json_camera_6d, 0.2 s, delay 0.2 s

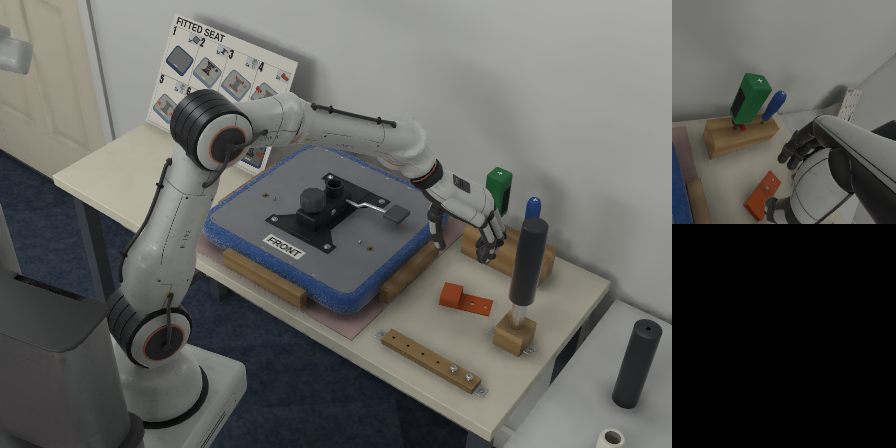R 254 39 1767, 1 77 64, 100 4 -6, 59, tips 21 27 177, 30 106 179, 6 106 178, -18 107 173, -39 110 155. Base. Camera 1298, 0 -77 -64
{"arm": {"position": [0.254, 0.039, 1.767], "rotation": [0.073, -0.642, 0.763, 0.997, 0.041, -0.060], "gripper": 0.059, "thumb": [0.021, 0.027, 0.177], "index": [0.030, 0.106, 0.179], "middle": [0.006, 0.106, 0.178], "ring": [-0.018, 0.107, 0.173], "little": [-0.039, 0.110, 0.155]}, "base": [0.000, 0.000, 0.000]}

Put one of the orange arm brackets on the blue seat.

{"arm": {"position": [0.244, 0.097, 1.799], "rotation": [0.310, -0.608, 0.731, 0.951, 0.199, -0.237], "gripper": 0.059, "thumb": [0.022, 0.027, 0.177], "index": [0.030, 0.106, 0.179], "middle": [0.006, 0.106, 0.178], "ring": [-0.018, 0.107, 0.173], "little": [-0.039, 0.110, 0.155]}, "base": [0.000, 0.000, 0.000]}
